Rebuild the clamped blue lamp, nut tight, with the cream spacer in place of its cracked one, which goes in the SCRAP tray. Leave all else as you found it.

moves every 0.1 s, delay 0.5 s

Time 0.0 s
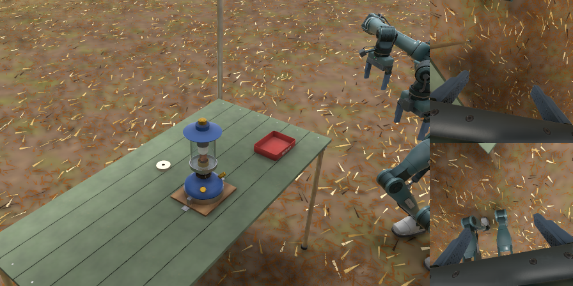C534 R672692648499600500468500595110e685649721 L669687545500600500532500405110e738644517

hold
R500497500 L500497500
R500491500e500491500 L500491500e500491500
R500482500e500482500 L500482500e500482500
R500475500e500476500 L500475500e500476500
R500472500e500476499 L500472500e500476501
R500475500e500477499 L500475500e500477501
R500479500e500479500 L500479500e500479500
R500481500e500479500 L500481500e500479500
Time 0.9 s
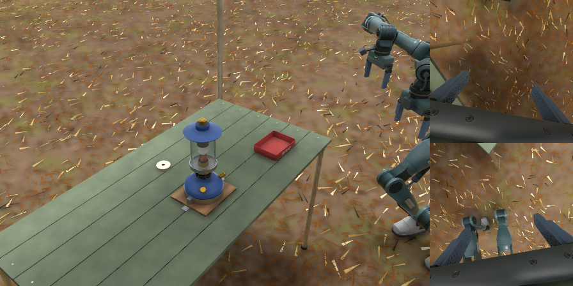C534 R672689648499600500468500595110e685648721 L669685545500600500532500405110e738643517

R500483500e500480501 L500483500e500480499
R500490500e500486501 L500490500e500486498
hold
L500501500
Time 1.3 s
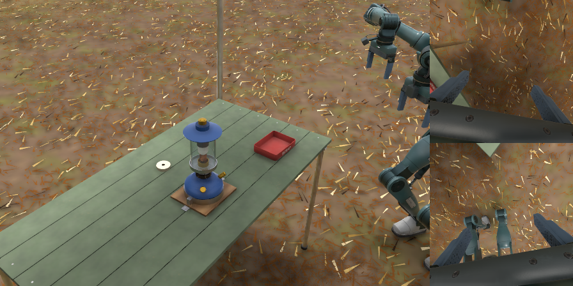C534 R672678648499600500468500595110e686638721 L669674545500600500532500405110e738633518

R500500500
hold
hold
B504502505
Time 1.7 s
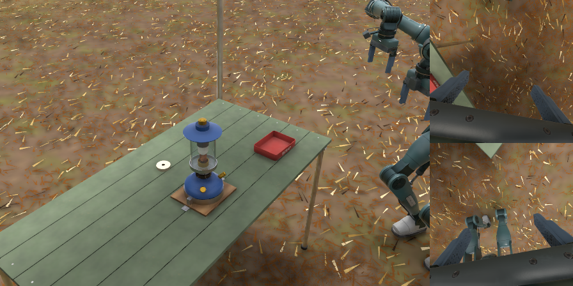C534 R673673648499600500468500595110e685630721 L669668545500600500532500405110e738625517

B514507515
B526515529
B537522543
B546528554
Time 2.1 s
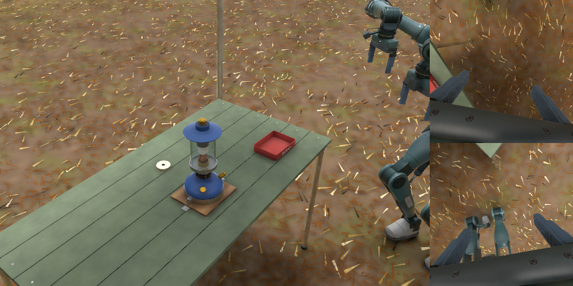C534 R673673648499600500468500595110e685630721 L669668545500600500532500405110e738625517

B552532560
B555533562
B555533563
B550530559
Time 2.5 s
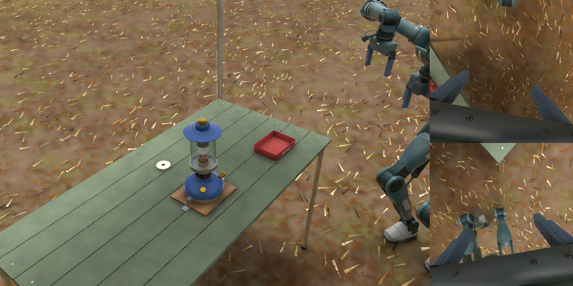C534 R666673637499600500463500593110e678630713 L669668534500600499537499407110e738625512

B544527551
B534521540
B523514527
B511506513
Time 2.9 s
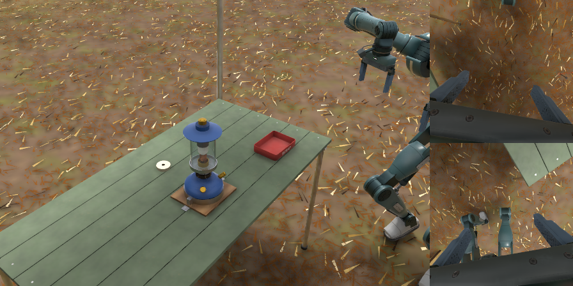C534 R651673597499600500447500585110e651630677 L671668497500600500552500415110e744625488

B505502501
B505502494
B511505488
B519509483
